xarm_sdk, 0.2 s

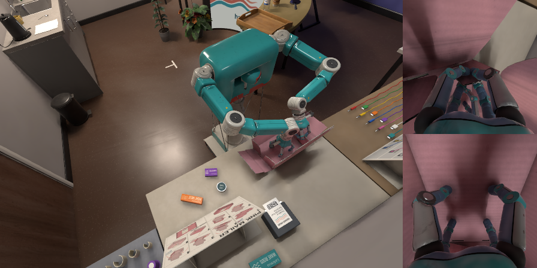R 491 -44 15, 0 0 -100, -70 72 0, 85, tips 0 -49 123, 50 0 123, 0 49 123, -50 0 123. L 521 81 59, 54 -1 -84, 61 70 38, 1, tips 0 8 123, 8 0 123, 0 -7 123, -7 0 123. Base. Camera 799 -632 1035, -53 21 -82, 51 85 -11
right.set_servo_cartesian([491.2, -43.9, 15.0, 179.9, 0.0, -135.9])
right.set_gripper_position(573)
right.move_thumb(0.0, -49.3, 123.3)
right.move_index(49.6, 0.0, 123.1)
right.move_middle(0.0, 49.1, 123.0)
right.move_ring(-50.0, 0.0, 123.1)
left.set_servo_cartesian([520.7, 81.3, 59.4, 156.0, 22.5, 129.2])
left.set_gripper_position(10)
left.move_thumb(0.0, 7.7, 122.6)
left.move_index(8.4, 0.0, 122.6)
left.move_middle(0.0, -7.2, 123.1)
left.move_ring(-7.4, 0.0, 122.8)
base.move(0.0, 0.0, 0.0)

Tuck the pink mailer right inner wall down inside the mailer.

right.set_servo_cartesian([492.3, -46.0, 1.4, 179.8, 0.2, -136.4])
right.move_thumb(0.0, -49.7, 123.5)
right.move_index(42.0, 0.0, 124.8)
right.move_middle(0.0, 49.1, 124.0)
right.move_ring(-53.8, 0.0, 123.8)
left.set_servo_cartesian([517.1, 81.5, 51.5, 156.8, 21.8, 129.4])
left.set_gripper_position(0)
left.move_thumb(0.0, -2.7, 116.7)
left.move_index(-5.4, 0.0, 113.8)
left.move_middle(0.0, 9.1, 113.0)
left.move_ring(9.1, 0.0, 113.0)
